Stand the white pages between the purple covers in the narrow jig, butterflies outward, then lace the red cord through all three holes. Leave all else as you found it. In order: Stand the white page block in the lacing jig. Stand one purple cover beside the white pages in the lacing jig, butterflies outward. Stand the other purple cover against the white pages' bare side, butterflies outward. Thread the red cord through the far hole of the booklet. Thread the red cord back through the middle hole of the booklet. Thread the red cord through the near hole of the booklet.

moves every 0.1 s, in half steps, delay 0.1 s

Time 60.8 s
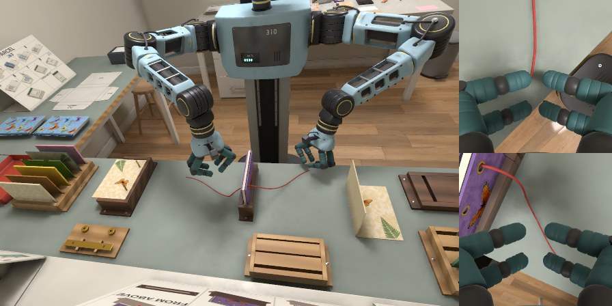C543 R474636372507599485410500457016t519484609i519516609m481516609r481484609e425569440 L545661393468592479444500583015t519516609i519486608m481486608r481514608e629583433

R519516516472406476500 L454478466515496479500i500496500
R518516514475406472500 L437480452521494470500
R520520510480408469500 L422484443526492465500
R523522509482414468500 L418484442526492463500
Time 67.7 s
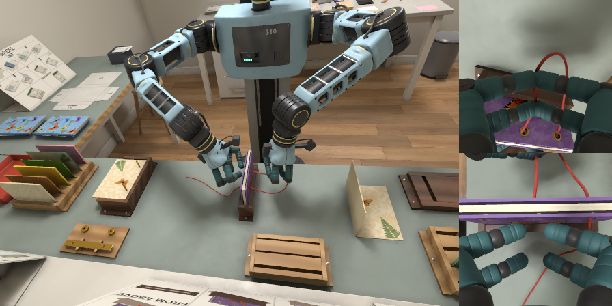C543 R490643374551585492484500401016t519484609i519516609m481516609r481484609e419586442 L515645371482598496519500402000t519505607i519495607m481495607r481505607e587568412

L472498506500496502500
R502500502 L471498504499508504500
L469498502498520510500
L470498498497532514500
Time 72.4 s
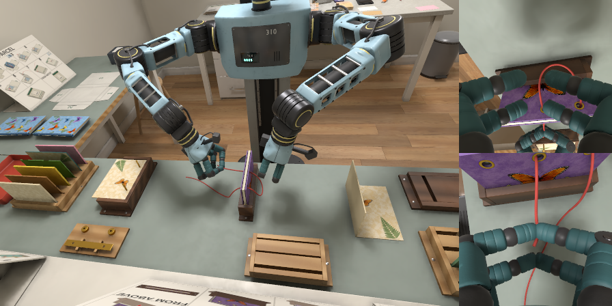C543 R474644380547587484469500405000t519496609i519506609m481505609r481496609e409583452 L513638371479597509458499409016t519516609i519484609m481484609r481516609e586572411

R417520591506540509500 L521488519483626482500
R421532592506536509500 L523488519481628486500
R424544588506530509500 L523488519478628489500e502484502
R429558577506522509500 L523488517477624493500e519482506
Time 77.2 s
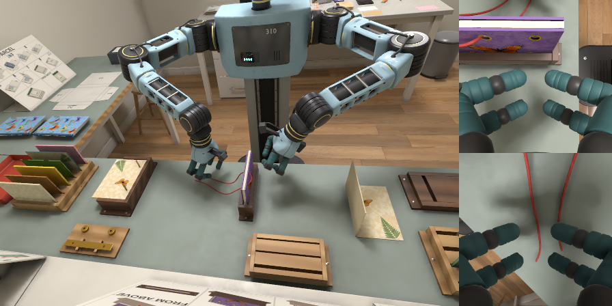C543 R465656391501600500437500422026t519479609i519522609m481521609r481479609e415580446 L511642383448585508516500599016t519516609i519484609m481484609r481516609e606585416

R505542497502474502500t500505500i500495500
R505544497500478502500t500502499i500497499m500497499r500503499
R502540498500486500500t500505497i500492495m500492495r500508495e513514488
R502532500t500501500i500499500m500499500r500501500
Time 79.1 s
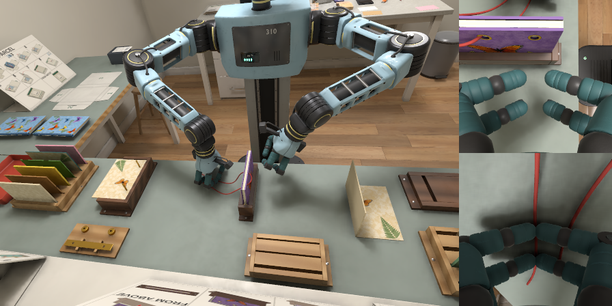C543 R466665390500600500450500413000t519494609i519507609m481507609r481493609e418584443 L511642383448585508516500599016t519516609i519484609m481484609r481516609e606585416

Rt500513488i500481481m500481481r500519481
R500492502500504500500t500513488i500480480m500480480r500520480
R502470502500512500500i500481481m500481481r500519481
R504452503500536502500
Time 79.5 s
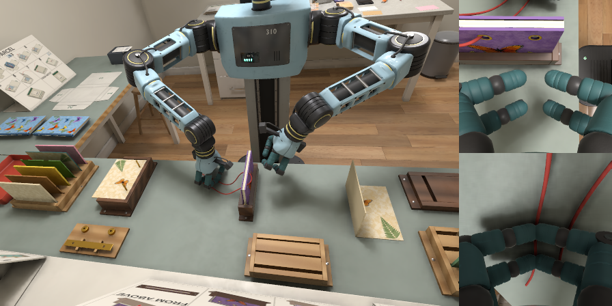C543 R466666390500600500450500414000t519495607i519505607m481505608r481495608e418584443 L511643383448585508516500599016t519516609i519484609m481484609r481516609e606585416

R506440501502572502500
R508440502504604503500
R508444500504624503500
R508446500505632503500e511472494
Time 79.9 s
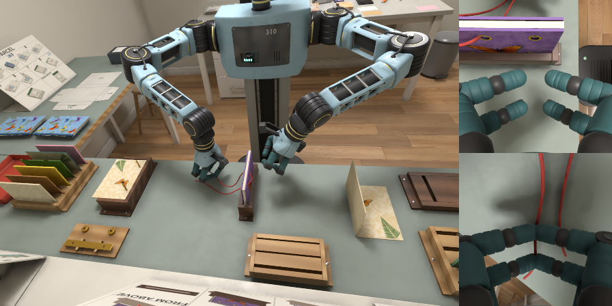C543 R466657390499600501425500434000t519495607i519505607m481505608r481495608e418580444 L511642383448585508516500599016t519516609i519484609m481484609r481516609e606585416

R509448498505634503500
R509454498508634502500 L495500503
R508462500510634500500 L487500505
R508472500511632496500 L478502506
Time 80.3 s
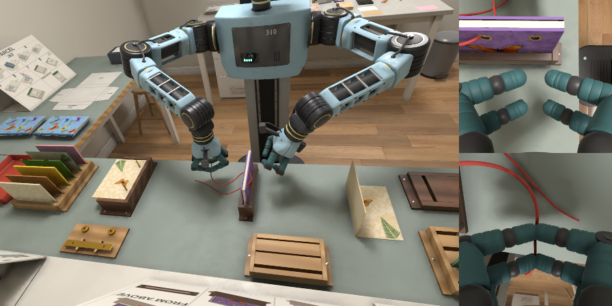C543 R468649389500600505400500503000t519495607i519505607m481505608r481495608e419576443 L511643383448585508516500599016t519516609i519484609m481484609r481516609e606585416

R506478499512630492500 L474504509
R504484499512630490500e490496508 L472504508
R504488501511628488500e483494515 L472504508
R512490501509626488500e480492518 L478502508
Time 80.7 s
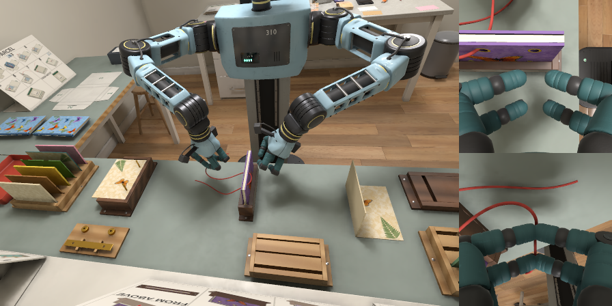C543 R469645389507599508422500563000t519495607i519505607m481505608r481495608e418575444 L508643383448585508516500599016t519516609i519484609m481484609r481516609e603586415

R520490500505620487500e482490517 L487502505
R533492499502606488500
R542494497502588492500
R539498498501562496500
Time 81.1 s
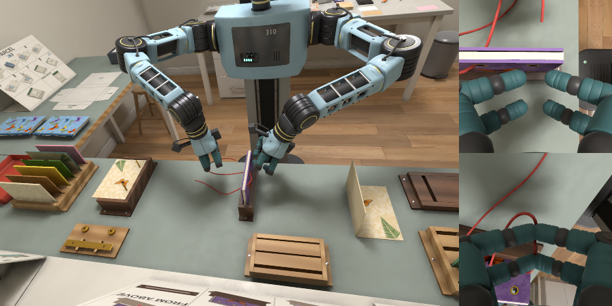C543 R472644388520598502488500599000t519495607i519505607m481505608r481495608e415573447 L504644384448585508516500599016t519516609i519484609m481484609r481516609e601586414

R527498498
hold
R504498501500504500500
hold
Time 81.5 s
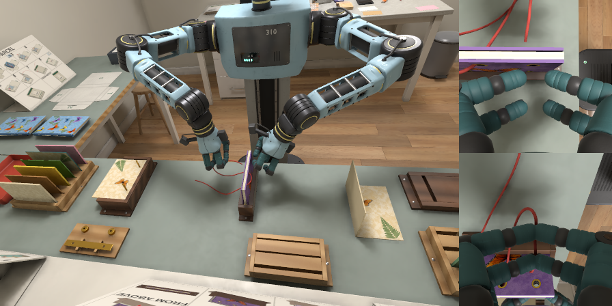C543 R477643387521598497515500599000t519495607i519505607m481505608r481495608e416572446 L504644384448585508516500599016t519516609i519484609m481484609r481516609e601586414

hold
R498490502500482500500 L499488494
R494482499500464500500 L499480485
R494482499500466500500 L496480472
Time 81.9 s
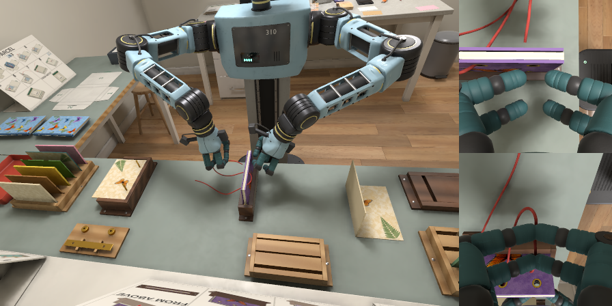C543 R477643387521598497514500599000t519495607i519505607m481505608r481495608e416572446 L504643384448585508516500599016t519516609i519484609m481484609r481516609e601586414

R496488499500478500500 L494488462
L493494458
L494498462
L495500474
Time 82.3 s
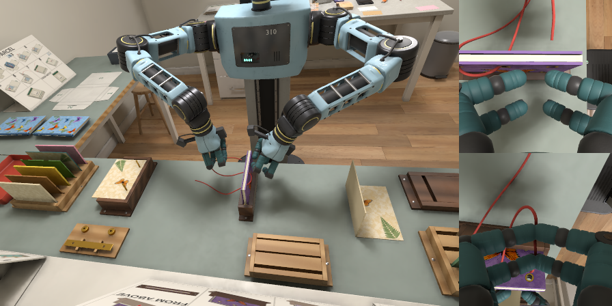C543 R476641387521598501499500600000t519495607i519505607m481505608r481495608e417573445 L503641378448585509516500599016t519516609i519484609m481484609r481516609e597586413

hold
hold
hold
hold
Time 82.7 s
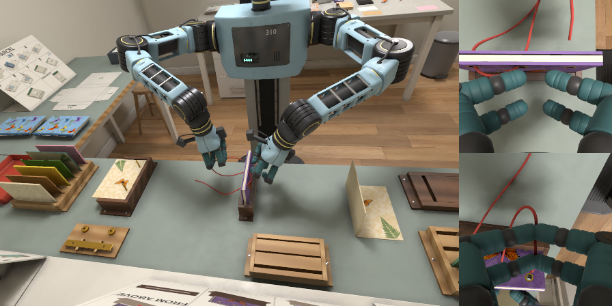C543 R476641387521598501498500600000t519495607i519505607m481505608r481495608e417573445 L503641375448585509516500599016t519516609i519484609m481484609r481516609e595586412

R506506501499500485500 L505498526e512488502
R510514500499498473500 L507500546e527488510
R514520501500498461500 L509508555
R515522499500496459500 L508514551
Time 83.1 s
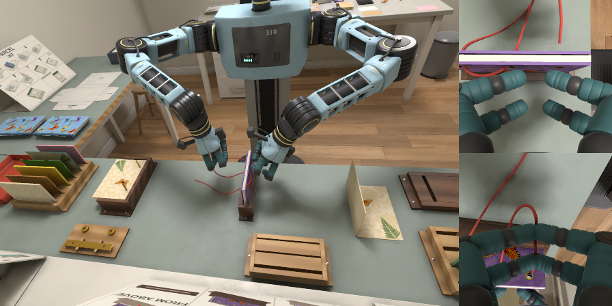C543 R478642387529596501498500600000t519495607i519505607m481505608r481495608e416574446 L503641379448585508516500599016t519516609i519484609m481484609r481516609e597585413

R517520497500498459500 L507516534
R519518496499498465500
R523512497499500475500
R527506498
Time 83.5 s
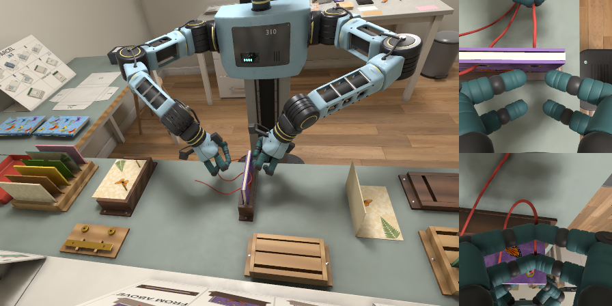C543 R481645386549587502496500600000t519495607i519505607m481505608r481495608e412582448 L504644384448585508516500599016t519516609i519484609m481484609r481516609e600585414

R531498498500500500500
R533496499500502508500
R531490498500506520500
R531486500498510528500
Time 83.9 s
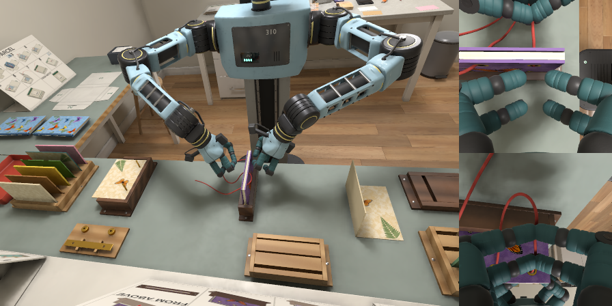C543 R486646386550587502497500600000t519495607i519505607m481505608r481495608e414583447 L504644384448585508516500599016t519516609i519484609m481484609r481516609e600585414

R529484500499512535500
R524484501499512535500
R518488500499510524500
R508492502499506514500
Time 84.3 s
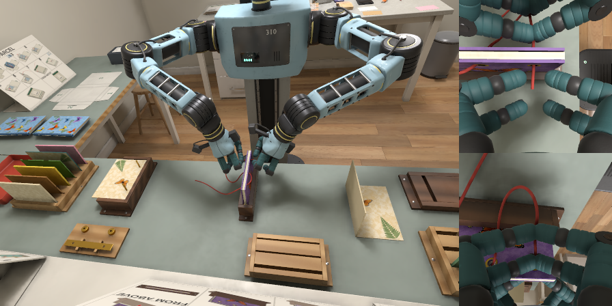C543 R490644385534594499503500600000t519495607i519505607m481505608r481495608e420577442 L504644384448585508516500599016t519516609i519484609m481484609r481516609e600585414

hold
R500498502500500502500
hold
hold
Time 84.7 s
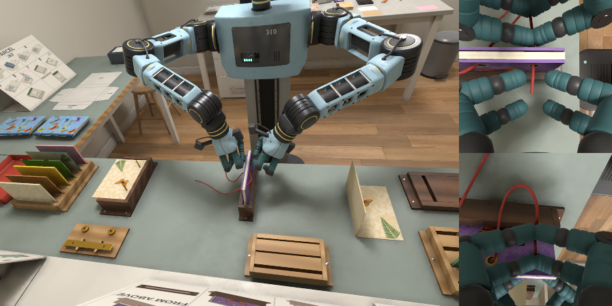C543 R490643385530595498504501600000t519495607i519505607m481505608r481495608e422575441 L504644384448585508516500599016t519516609i519484609m481484609r481516609e600585414

L500500502t500495500i500505500m500505500r500495500
L500502502
Lt500495500i500505500m500505500r500495500
Lt500495500i500505500m500505500r500495500
L500500502t500495500i500505500m500505500r500495500
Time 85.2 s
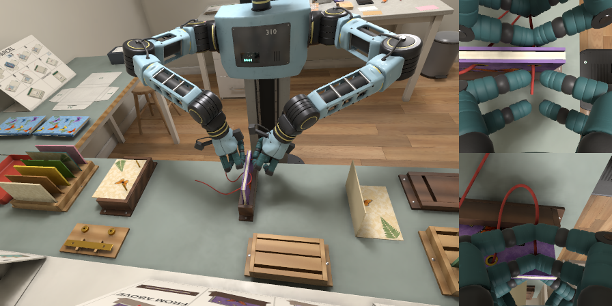C543 R490643385530595498504501600000t519495607i519505607m481505608r481495608e422575441 L504644384448585508516500599006t519511609i519489609m481489609r481511609e600585414

Lt500495500i500505500m500505500r500495500
Lt500495500i500505500m500505500r500495500
Lt500495500i500505500m500505500r500495500
Lt500494499i500506499m500505499r500494499
Lt500499499i500502499m500506499r500494499
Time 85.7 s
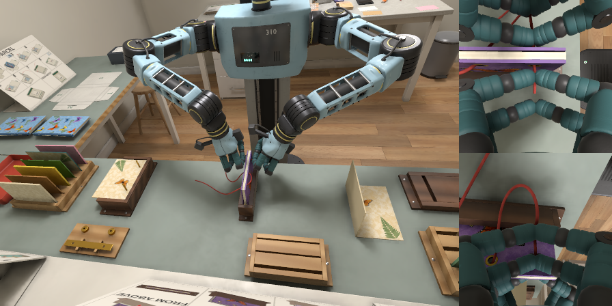C543 R490643385530595498504501600000t519495607i519505607m481505608r481495608e422575441 L504644384448585508516500599000t519505611i519492611m481494611r481506611e600585414

L504498503t500493494i500511491m500510492r500490492
L506498501t500487488i500519482m500518483r500482482
Lt500484483i500523474m500522474r500478473
Lt500485485r500478475
Li500522476m500521477r500479476
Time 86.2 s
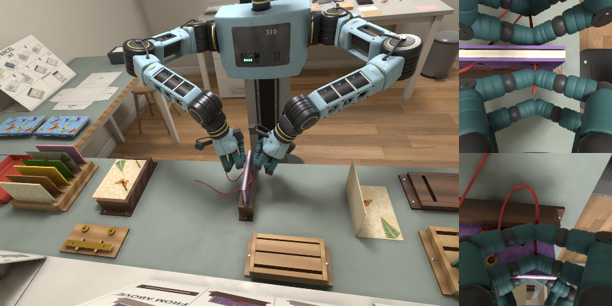C543 R490643385530595498504501600000t519495607i519505607m481505608r481495608e422575441 L505644384448585508516500599000t519504609i519494610m481495610r481504610e601585414

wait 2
Rt500511490i500483484m500483483r500517483
R497498504t500503496i500493493m500493492r500507492 L504498503
Rt500493501i500506500m500506500r500494500 L506498501
R495498503t500489501i500511501m500511501r500489501
Rt500490502 L504498501
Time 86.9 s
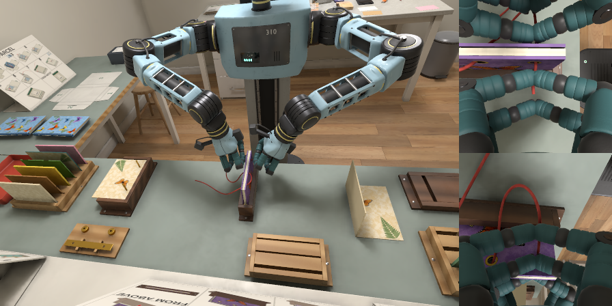C543 R490643385530596498504501600000t519493607i519506607m481506607r481494607e422575441 L505644384448585508516500599000t519504609i519494610m481495610r481504610e601585414

R493498503i500507502 L508500502498498500500
R483486505 L524498501498494498500
R468472508 L547498502498488498500
R455448511501500506500 L571496505499482496500
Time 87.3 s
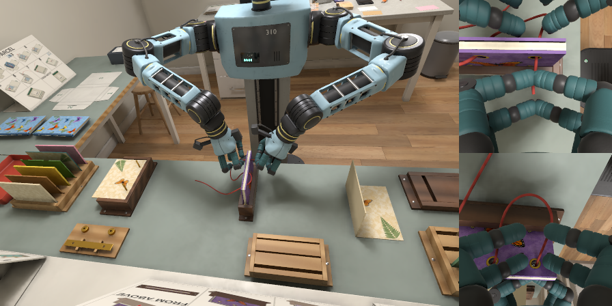C543 R489643385530595498504501600015t519484609i519516609m481515609r481484609e421574442 L507644383449585507515500599000t519504609i519494610m481495610r481504610e602585415

R446428513501500515500e483458523 L587498512499474494500
R445406511501500523500e493442521 L599504527500464490500
R444394513502500531500 L601512546502456488500
R447390511503500535500 L600526560503452486500
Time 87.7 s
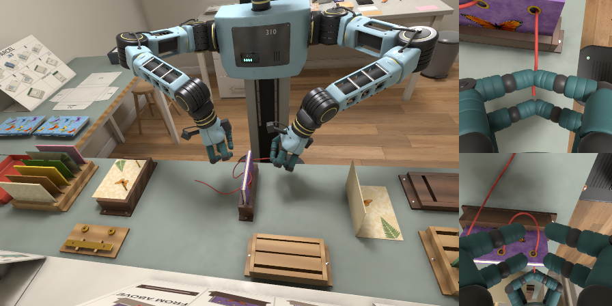C543 R481633387524597498505501600016t519484609i519516609m481516609r481484609e418569446 L520644384451587500501501600000t519504609i519494610m481495610r481504610e614583420

R450394512503500535500 L596540567503454486500
R459410510502500529500 L588560559502464488500
R468432508501500523500 L580574548502476488500
R481458504 L563574532504488491500
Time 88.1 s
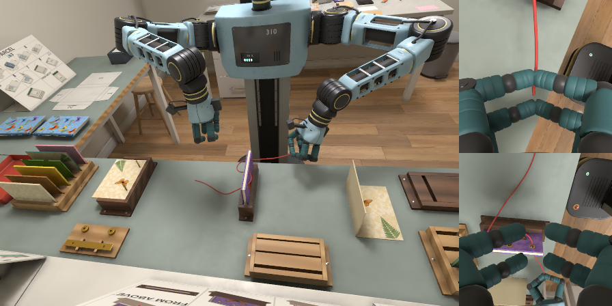C543 R472616388506600499505501600016t519484609i519516609m481516609r481484609e419559448 L536650393458590489476501597000t519504609i519494610m481495610r481504610e627583431

L546562522
L528540512
L517520508501500496500e502500502
Le500492498
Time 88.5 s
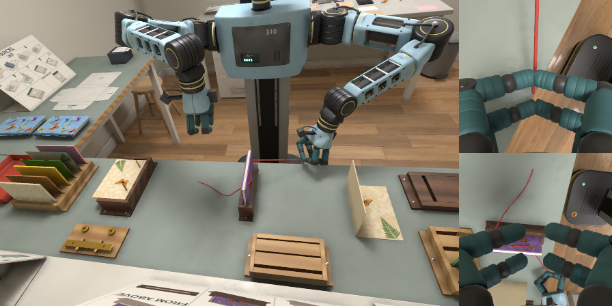C543 R469611389501600499505501600016t519484609i519516609m481516609r481484609e420557448 L544660397462592488471500596000t519504609i519494610m481495610r481504610e631586436

L502500502
hold
hold
hold
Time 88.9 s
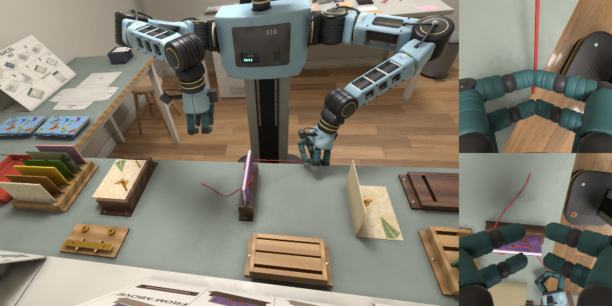C543 R470611389500600500505500600016t519484609i519516609m481516609r481484609e421557448 L545661398463592488471501596000t519504609i519494610m481495610r481504610e631586436

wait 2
Rt500492500i500509500m500509500r500492500 L500496502t500487487i500521478m500520479r500480478
Rt500485507i500516507m500516507r500484507 Lt500497496i500510490m500509491r500491490
Rt500486506i500515506 L500494502t500516505i500489503m500488503r500513503
L500494502t500524507i500475506m500474506r500526506
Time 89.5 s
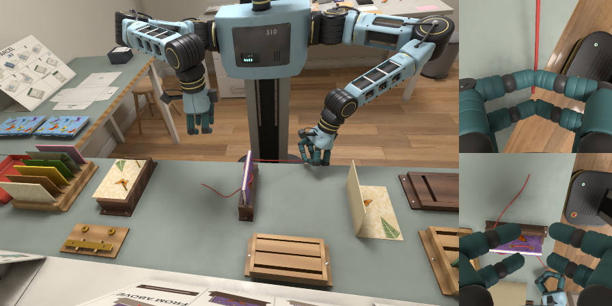C543 R470611389500600500504500600029t519477611i519522611m481522610r481478610e421557448 L545661398463592488471501596000t519504609i519494610m481495610r481505610e631585436

L500492502t500523506i500474506m500474506r500526506
L500486502t500516502
L498466502
L496442501500500498500
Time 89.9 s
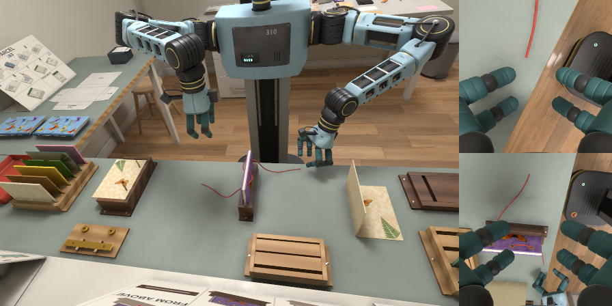C543 R470611389500600500504500600047t519468615i519532615m481531616r481468616e421557448 L545660398463592488471500596041t519529615i519471615m481471615r481529615e631585436

L489412504504500489500i500499500
L481390504507500477500
L472374506511500468500
L466372505512500462500
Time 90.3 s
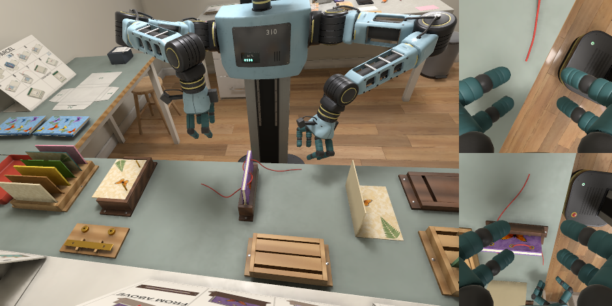C543 R470611389500600500504500600047t519468615i519532615m481531616r481468616e421557448 L544648398468594490471500596047t519532615i519468615m481468615r481532616e630581435

L468388506512500464500e426432442
L474410507508500471500e434440455
R499498504 L484444507506500481500
hold
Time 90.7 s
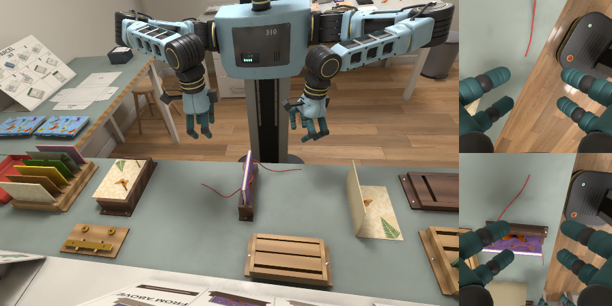C543 R469611389500600500504500600047t519468615i519532615m481531616r481468616e421557448 L540630398486599496471500596047t519532615i519468615m481468615r481532616e620571426

L497490504
hold
hold
hold
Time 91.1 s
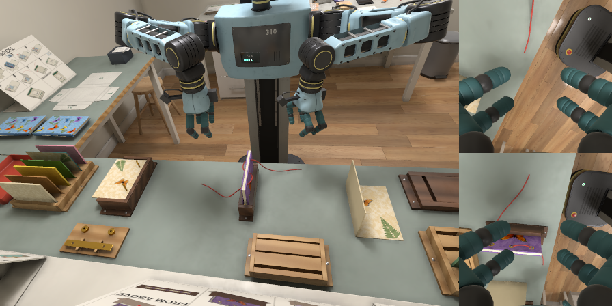C543 R470611389500600499504501600047t519468615i519532615m481531616r481468616e421557448 L539626399491600497471500596047t519532615i519468615m481468615r481532616e617569425

hold
hold
hold
hold
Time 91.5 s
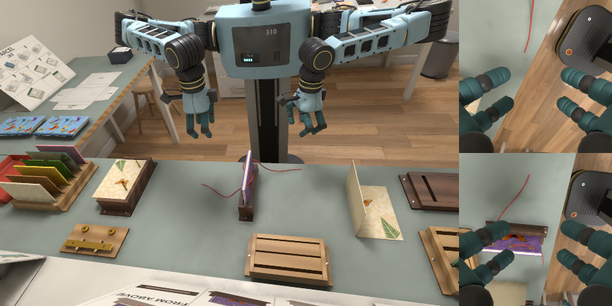C543 R469611389500600500504500600047t519468615i519532615m481531616r481468616e421557448 L539626399491600497471500596047t519532615i519468615m481468615r481532616e617569425

hold
hold
hold
hold
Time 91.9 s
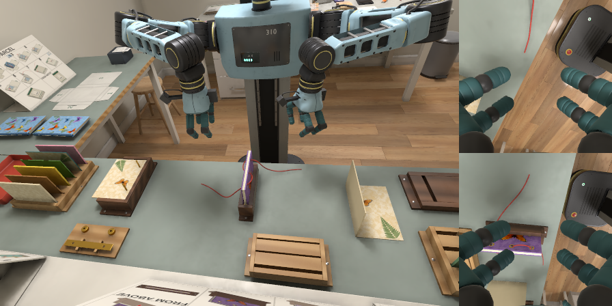C543 R469611389500600500504500600047t519468615i519532615m481531616r481468616e421557448 L539626399491600497471500596047t519532615i519468615m481468615r481532616e617569425

done
